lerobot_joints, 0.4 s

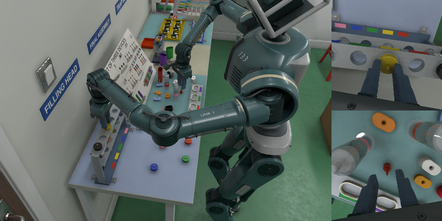R joints 90 63 -124 117 -106 61 18, 352 -288 56, -1 0 -100, 64 -77 -1, 29. L joints 81 25 -75 63 76 -95 -149, 592 183 205, 2 1 -100, 10 100 1, 20. Torso joints 453. Base. Camera 244 899 991, 12 -72 -69, -99 -16 0
{"right_j1.pos": 90.1, "right_j2.pos": 63.4, "right_j3.pos": -123.7, "right_j4.pos": 117.4, "right_j5.pos": -106.1, "right_j6.pos": 60.9, "right_j7.pos": 18.1, "right_grip.pos": 26, "left_j1.pos": 80.8, "left_j2.pos": 24.9, "left_j3.pos": -75.1, "left_j4.pos": 63.0, "left_j5.pos": 76.4, "left_j6.pos": -95.4, "left_j7.pos": -149.3, "left_grip.pos": 19, "t1.pos": 452.7, "forward.pos": 0.0, "left.pos": 0.0, "turn_left.pos": 0.0}

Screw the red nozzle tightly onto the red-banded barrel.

{"right_j1.pos": 88.3, "right_j2.pos": 62.6, "right_j3.pos": -124.0, "right_j4.pos": 116.2, "right_j5.pos": -107.6, "right_j6.pos": 59.3, "right_j7.pos": 18.7, "right_grip.pos": 26, "left_j1.pos": 80.8, "left_j2.pos": 24.9, "left_j3.pos": -75.1, "left_j4.pos": 63.0, "left_j5.pos": 76.4, "left_j6.pos": -95.3, "left_j7.pos": -149.2, "left_grip.pos": 19, "t1.pos": 452.6, "forward.pos": 0.0, "left.pos": -0.2, "turn_left.pos": 0.0}
